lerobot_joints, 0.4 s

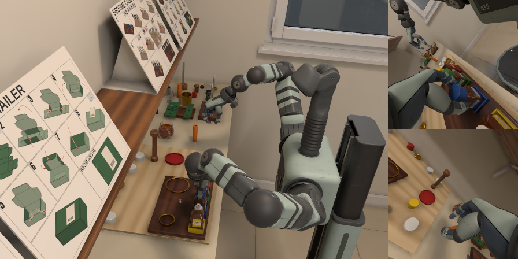R joints 167 57 56 129 82 -15 -18, 401 -276 181, 0 1 -100, 99 -13 0, 15, tips 13 20 104, 13 58 105, 5 37 62, -8 34 55. L joints 140 48 60 117 39 -43 -92, 392 109 120, 1 0 -100, 3 100 0, 44, tips 13 -11 105, 21 -67 106, 5 -68 106, -9 -35 52. Torso joints 534. Base. Camera 321 1165 977, 9 -86 -51, -99 -14 6
{"right_j1.pos": 167.0, "right_j2.pos": 57.2, "right_j3.pos": 56.2, "right_j4.pos": 128.6, "right_j5.pos": 82.1, "right_j6.pos": -15.2, "right_j7.pos": -18.0, "right_grip.pos": 18, "right_thumb_x.pos": 12.6, "right_thumb_y.pos": 19.9, "right_thumb_z.pos": 104.1, "right_index_x.pos": 12.5, "right_index_y.pos": 58.0, "right_index_z.pos": 105.0, "right_middle_x.pos": 5.2, "right_middle_y.pos": 36.6, "right_middle_z.pos": 62.3, "right_ring_x.pos": -8.5, "right_ring_y.pos": 33.8, "right_ring_z.pos": 55.2, "left_j1.pos": 140.4, "left_j2.pos": 47.8, "left_j3.pos": 59.6, "left_j4.pos": 117.0, "left_j5.pos": 39.0, "left_j6.pos": -42.7, "left_j7.pos": -91.6, "left_grip.pos": 54, "left_thumb_x.pos": 13.0, "left_thumb_y.pos": -11.1, "left_thumb_z.pos": 104.6, "left_index_x.pos": 20.5, "left_index_y.pos": -67.0, "left_index_z.pos": 105.5, "left_middle_x.pos": 5.1, "left_middle_y.pos": -67.7, "left_middle_z.pos": 105.6, "left_ring_x.pos": -8.9, "left_ring_y.pos": -34.9, "left_ring_z.pos": 52.1, "t1.pos": 533.7, "forward.pos": 0.0, "left.pos": 0.0, "turn_left.pos": 0.0}

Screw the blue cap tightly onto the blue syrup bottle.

{"right_j1.pos": 166.9, "right_j2.pos": 57.2, "right_j3.pos": 56.2, "right_j4.pos": 128.6, "right_j5.pos": 82.0, "right_j6.pos": -15.1, "right_j7.pos": -18.0, "right_grip.pos": 19, "right_thumb_x.pos": 12.4, "right_thumb_y.pos": 19.6, "right_thumb_z.pos": 104.1, "right_index_x.pos": 12.4, "right_index_y.pos": 57.7, "right_index_z.pos": 105.0, "right_middle_x.pos": 5.1, "right_middle_y.pos": 36.6, "right_middle_z.pos": 62.5, "right_ring_x.pos": -8.5, "right_ring_y.pos": 33.8, "right_ring_z.pos": 55.3, "left_j1.pos": 148.3, "left_j2.pos": 47.9, "left_j3.pos": 63.6, "left_j4.pos": 134.3, "left_j5.pos": 50.3, "left_j6.pos": -11.4, "left_j7.pos": -36.6, "left_grip.pos": 54, "left_thumb_x.pos": 13.1, "left_thumb_y.pos": -10.8, "left_thumb_z.pos": 104.6, "left_index_x.pos": 19.5, "left_index_y.pos": -67.0, "left_index_z.pos": 105.5, "left_middle_x.pos": 5.0, "left_middle_y.pos": -67.7, "left_middle_z.pos": 105.5, "left_ring_x.pos": -8.9, "left_ring_y.pos": -34.4, "left_ring_z.pos": 55.0, "t1.pos": 533.7, "forward.pos": 0.1, "left.pos": -0.1, "turn_left.pos": 0.0}
